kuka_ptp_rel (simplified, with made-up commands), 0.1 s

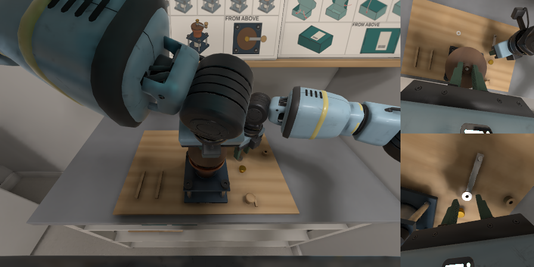R joints 113 34 -100 97 88 -80 -150, 509 -159 903, 0 0 -100, 54 -84 0, 40. L joints 146 9 -102 117 91 -77 -73, 407 -19 1075, 44 0 -90, 1 -100 0, 21. Torso joints 437. Base. Head 0 46. Camera 177 0 1350, 70 0 -72, 0 -100 0

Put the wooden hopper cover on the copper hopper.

R: PTP_REL {A1 0.13, A2 0.06, A3 0.05, A4 0.11, A5 0.03, A6 -0.07, A7 0.04}
L: PTP_REL {A1 0.36, A2 -0.39, A3 -0.81, A4 0.12, A5 -0.10, A6 0.75, A7 0.47}
L: GRIP(32.3)
